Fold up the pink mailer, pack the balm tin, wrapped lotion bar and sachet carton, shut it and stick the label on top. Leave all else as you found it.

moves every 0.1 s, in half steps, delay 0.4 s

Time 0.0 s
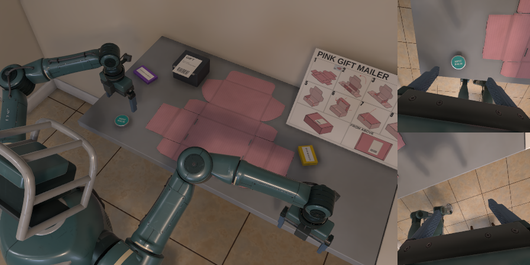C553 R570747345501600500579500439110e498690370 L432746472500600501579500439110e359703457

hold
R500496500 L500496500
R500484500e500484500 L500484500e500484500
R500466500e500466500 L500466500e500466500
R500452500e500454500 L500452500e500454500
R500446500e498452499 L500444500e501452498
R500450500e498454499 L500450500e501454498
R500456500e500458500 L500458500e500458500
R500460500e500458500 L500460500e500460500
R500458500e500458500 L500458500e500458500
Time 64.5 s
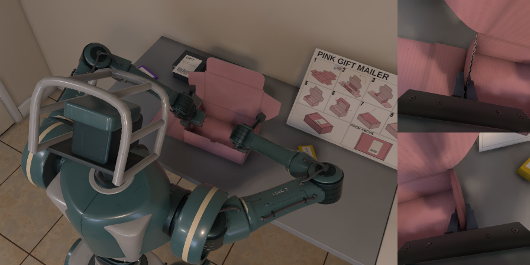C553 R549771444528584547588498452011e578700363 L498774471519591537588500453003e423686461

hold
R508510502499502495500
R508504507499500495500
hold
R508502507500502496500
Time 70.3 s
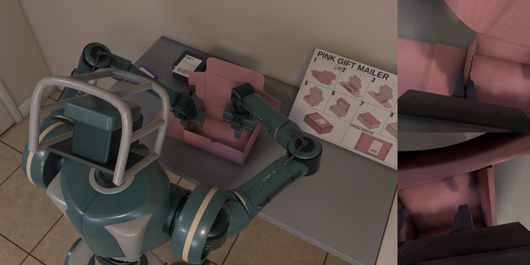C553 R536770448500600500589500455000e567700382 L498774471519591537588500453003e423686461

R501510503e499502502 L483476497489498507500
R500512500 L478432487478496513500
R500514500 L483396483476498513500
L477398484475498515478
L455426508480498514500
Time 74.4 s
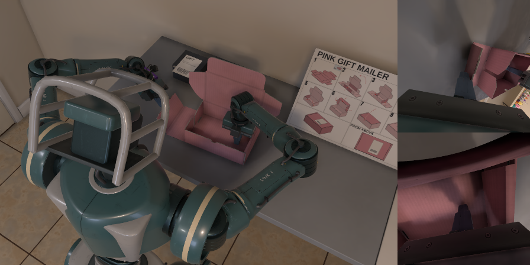C553 R537776448501600500589500455000e567702383 L471768481554580474571440463000e378704461

L523480486500502504529
L526472483498502499500
L527468486498500496527e510484503
L531472484498500496500e515482507
L537478480498500499521
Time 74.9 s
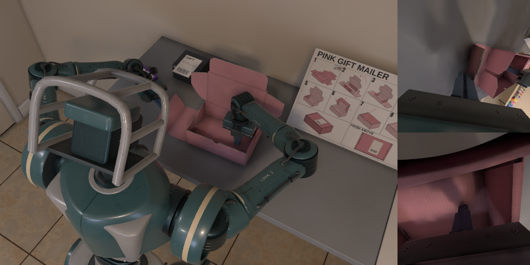C553 R537776448501600500589499455000e567702383 L473768480553580474572440464014e380703461

L541486478
L545490476500502500507
L548492475
L550492474
L550492474501500505500
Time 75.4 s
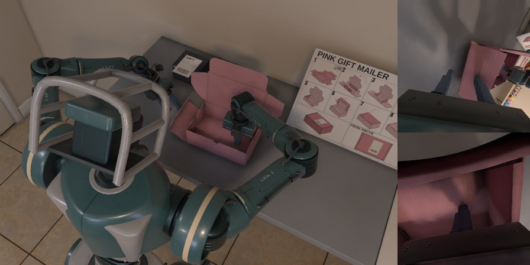C553 R537776448501600500589499455000e567702383 L480761476555579473570438465057e383700462

L547494477504500509495
L540496480506500513500
L531500484509500517494
L518504490511502525500
L507510497514502532495e561454495
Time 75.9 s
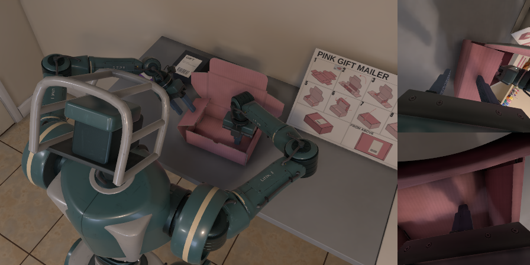C553 R537776448501600500589499455000e567702383 L493758470554580473571440464060e394697464

L499514502516500535500
L496520502518500536500
L496526502518500536500
L499530502521500536500
L501536503525500532500
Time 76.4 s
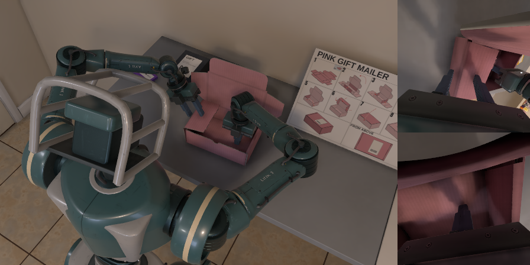C553 R537776448501600500589499455000e567702383 L498758467537591481581459459046e408688464

L503540507530500525500
L501544510534498513497
L501540510538498502494
L498534511537500492500e517488491
L497528512536502487486e500500500
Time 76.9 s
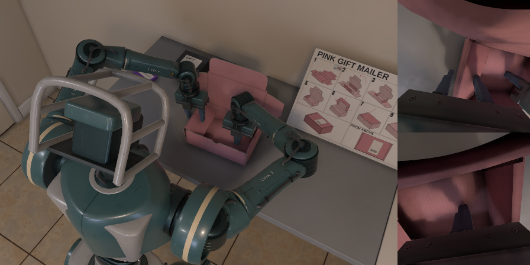C553 R537776448500600500589500455000e567702383 L499764467509600500589492455046e425682460

L492516516534502486500e487506506
L487506518533500485483e483508509
L486504520532496486500e489510507
L486508520529494490500e493520508
L488512516519494495491e497518505
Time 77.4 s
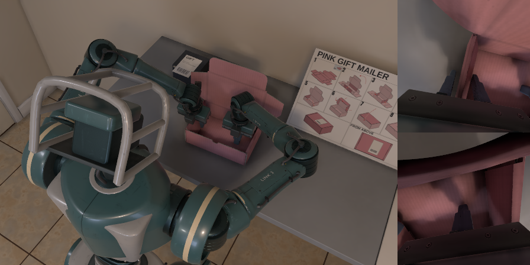C553 R536776449500600500589500455000e567702383 L499772469514593535589504454027e428680458

L488516509508498498491
L490516505504500500493
L487512506506498501493
L487508506506498501494
L487508506506496501495
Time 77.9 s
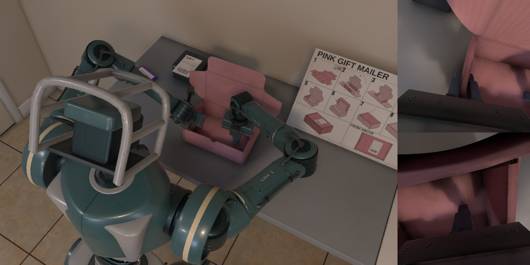C553 R536776449500600501589501455000e567702383 L498771471521584550590503457014e426682459

L489508507505496503495
L490508508505496503495
hold
L492510509507496504504
L496520507
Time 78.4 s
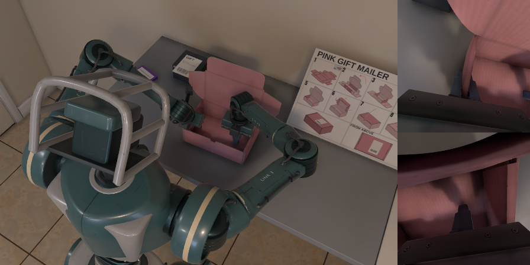C553 R536776449499600501589501455000e567702383 L497771471522584550590502456010e425682460

L501530505
L501534505
L501536505506494506522
L500536504508492510500
L500532507510490511500
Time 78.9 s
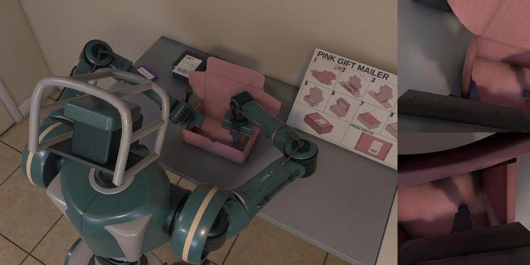C553 R536776449500600501589501455000e567702383 L497771471523584550590502456010e425682460

L501534505510490511500
L504534505510490511500
L505534503509490508500
hold
L508534502
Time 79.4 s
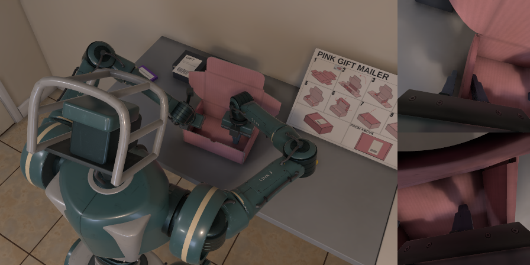C553 R536776449500600501589501455000e566702383 L496772471517584552591508459032e428683459

hold
hold
R504482498 L508488502
R504450498 L510442503
R503422499 L506398506
R498416496 L493386500507498500540
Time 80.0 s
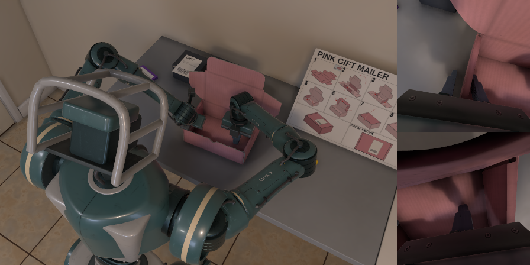C553 R536776449500600501589500455000e567702383 L496772472513584553591511461032e430683458

R498420499 L467406504503498499540
R505426499 L438434510500498500540
R521438480 L410466509499500502540e412462503
R541454459 L398490507497500501500
R559474440 L395512504491502499500
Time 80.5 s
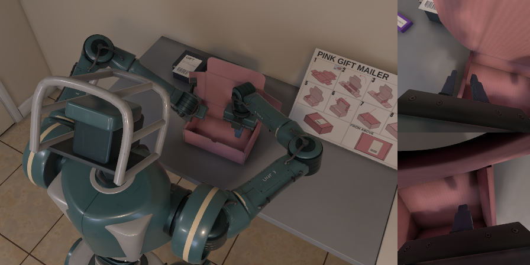C553 R536760448500600500589500455000e568694381 L496753472512582556592513463041e424671456

R566490432 L396526503486502501500
R567496431e535496418 L396534503483504501500e377542508
R570496430 L397534501480504502500e371566502
R570496430 L394532502481504500500e364572486
R570496430 L393526503481504500500e368568467
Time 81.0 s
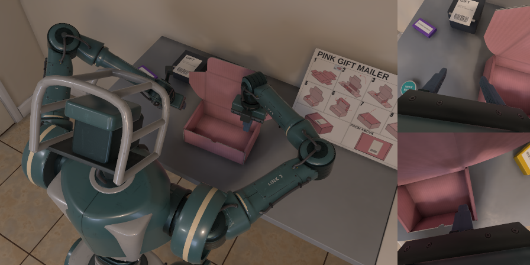C553 R547748437500600500589500455000e575690368 L469749474512585551592511461086e397667457

R570496430 L395518504483504501500e370564452
R565496434 L396516506482502503500e387562444
R541498459 L413534506482502503500e416552450
R515500483 L433550507483502501500
L463540503488502500500
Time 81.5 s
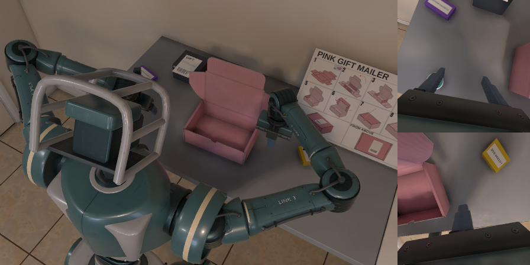C553 R565746419499600500589501455000e582691346 L442756474513592536590504456086e362684451

L486518501
hold
L502500501
hold
hold
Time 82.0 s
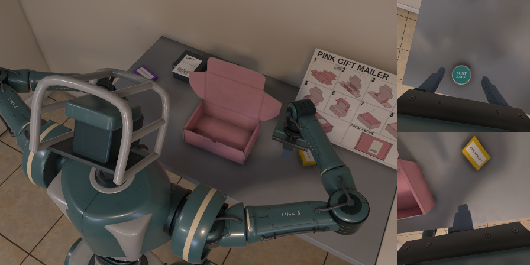C553 R571746414500600500589500455000e582692340 L427764475513596524589499454086e349693443

L500534500e508516507
L500564500e507522511
L498562499e510520511
L500536500
L500516500
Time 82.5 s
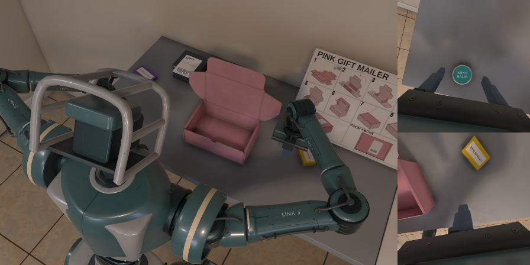C553 R571746414500600500589500455000e582692340 L427764475513596525589500455086e350694443

hold
hold
L500500500500500500468
hold
hold
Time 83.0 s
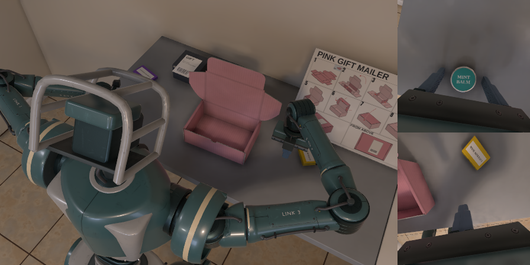C553 R571746414500600500589500455000e582691340 L427775475513596525589500455086e351696445

hold
hold
hold
hold
hold
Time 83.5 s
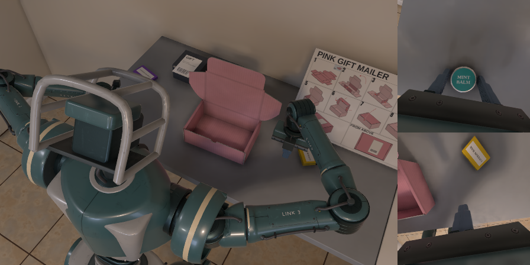C553 R571746414500600500589500455000e582691340 L427775475513596525589500455055e351696445

hold
hold
L498498499
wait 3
L502456501500500500496
L504414500
L520398498
L539412493
